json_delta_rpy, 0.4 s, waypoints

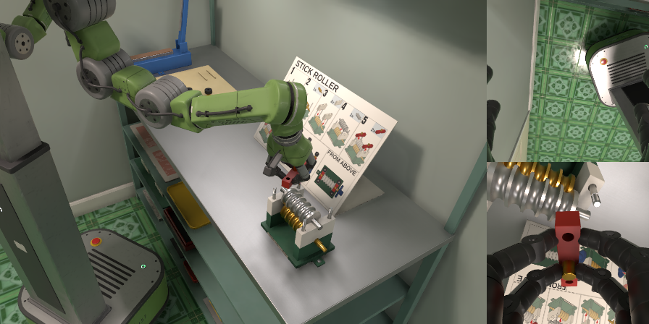R 153 -700 192, 36 -1 -93, 7 100 1, 13, tips 19 -14 145, 18 15 146, -18 12 146, -18 -11 146. L 418 256 183, 0 0 -100, -38 -92 0, 126, tips 18 74 147, 18 -74 147, -18 -74 147, -18 74 147. Base. Camera -535 -936 809, 68 36 -63, 48 -88 2

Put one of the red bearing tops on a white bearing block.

{"right": {"position": {"x": -64.0, "y": -76.8, "z": 1.4}, "rotation": {"roll": -0.3, "pitch": 0.3, "yaw": -25.4}, "grip": 0.00, "thumb": {"thumb_x": -0.1, "thumb_y": 31.5, "thumb_z": -19.5}, "index": {"index_x": 0.0, "index_y": -44.6, "index_z": -31.7}, "middle": {"middle_x": 0.0, "middle_y": -43.8, "middle_z": -33.7}, "ring": {"ring_x": 0.0, "ring_y": 44.0, "ring_z": -33.0}}, "left": {"position": {"x": -0.1, "y": 0.3, "z": 0.0}, "rotation": {"roll": 0.1, "pitch": 0.0, "yaw": 0.0}}, "base": {"forward": -0.2, "left": -0.1, "turn_left": 0.0}}
